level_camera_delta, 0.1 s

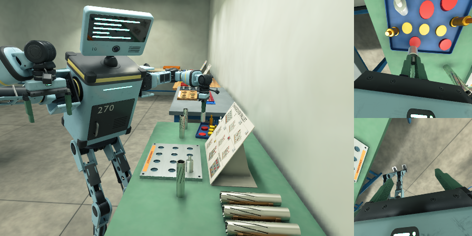R -428 225 747, 1 100 0, -69 1 -73, 110. L 187 402 1493, 0 100 1, -38 1 -92, 11. Base. Camera 542, 0 29 96, 100 -2 0

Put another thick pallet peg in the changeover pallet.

R500500500 L481498451500500500489 B500500500
